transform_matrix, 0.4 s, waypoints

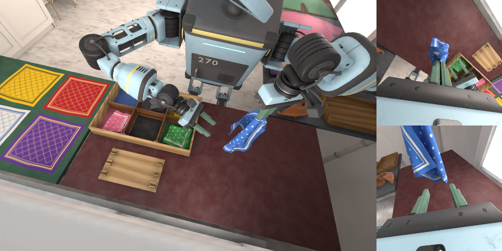R 427 20 210, 20 89 -42, 98 -21 0, 50. L 444 155 382, 0 -2 -100, 47 -88 1, 2. Base. Camera 788 -37 793, -51 -4 -86, -22 97 9
right matrix: 0.089 0.977 0.195 0.427 0.408 -0.215 0.888 0.020 0.909 0.001 -0.417 0.210; gripper: 0.050
left matrix: 0.880 0.474 0.002 0.444 0.474 -0.880 -0.016 0.155 -0.006 0.015 -1.000 0.382; gripper: 0.002
base: 0.000 0.000 0.000

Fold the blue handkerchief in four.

right matrix: 0.089 0.977 0.195 0.427 0.408 -0.214 0.888 0.020 0.909 0.001 -0.417 0.209
left matrix: 0.979 0.206 0.001 0.448 0.206 -0.979 -0.013 0.150 -0.001 0.013 -1.000 0.381; gripper: 0.001
